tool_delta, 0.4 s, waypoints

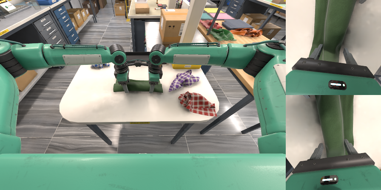R 48 466 428, -9 100 0, 0 0 100, 72. L -95 467 430, 9 100 1, 0 1 -100, 72. Base. Head 0 52. Camera 488, 0 79 61, 100 0 0

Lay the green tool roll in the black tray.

R499500507 L499500506
